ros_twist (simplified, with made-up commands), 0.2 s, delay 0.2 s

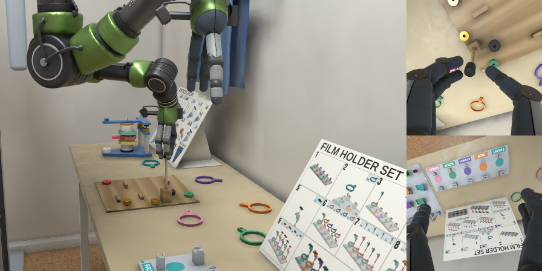R 301 -471 401, 0 1 -100, 14 99 1, 126, tips 0 -75 146, 12 74 147, -12 74 147. L 386 61 151, -3 -5 -100, 55 83 -5, 32, tips 0 25 145, 12 -24 147, -12 -24 147. Base. Camera 47 -1145 481, 34 91 -22, 94 -34 3

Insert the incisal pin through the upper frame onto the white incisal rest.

right_twist: {linear: {x: 0.000, y: 0.000, z: 0.000}, angular: {x: 0.00, y: 0.00, z: 0.00}}
right_gripper: {position: 0.126}
right_thumb: {thumb_x: 0.000, thumb_y: 0.000, thumb_z: 0.000}
right_index: {index_x: 0.000, index_y: 0.000, index_z: 0.000}
right_middle: {middle_x: 0.000, middle_y: 0.000, middle_z: 0.000}
left_twist: {linear: {x: 0.000, y: 0.000, z: 0.000}, angular: {x: 0.00, y: 0.00, z: 0.00}}
left_gripper: {position: 0.022}
left_thumb: {thumb_x: 0.000, thumb_y: -0.005, thumb_z: 0.000}
left_index: {index_x: 0.000, index_y: 0.000, index_z: 0.000}
left_middle: {middle_x: 0.000, middle_y: 0.000, middle_z: 0.000}
cmd_vel: {linear: {x: 0.000, y: 0.000}, angular: {z: 0.00}}
